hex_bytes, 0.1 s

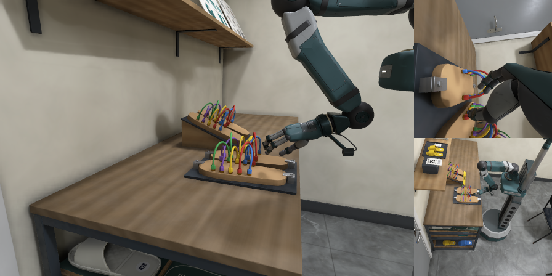R 210 218 714, -49 70 52, -87 -32 -38, 45, tips 15 17 124, 24 77 125, 6 77 125. Base. Camera 307, 0 25 97, 100 -1 0

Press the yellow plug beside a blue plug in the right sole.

8017F980080080080088E800800800800800800800800800800800800
